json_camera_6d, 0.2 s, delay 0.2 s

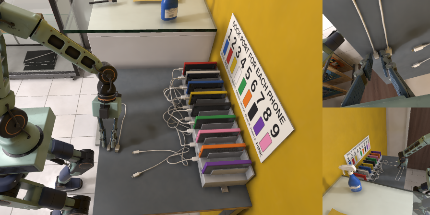R -208 136 864, -6 91 41, 100 7 0, 22. Base. Camera 802, 4 -61 -79
{"arm": {"position": [-0.208, 0.136, 0.864], "rotation": [0.030, -0.406, 0.913, 0.998, 0.069, -0.002], "gripper": 0.022}, "base": [0.000, 0.000, 0.000]}

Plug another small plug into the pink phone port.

{"arm": {"position": [-0.208, 0.137, 0.866], "rotation": [0.031, -0.408, 0.912, 0.998, 0.069, -0.003], "gripper": 0.000}, "base": [0.000, 0.000, 0.000]}
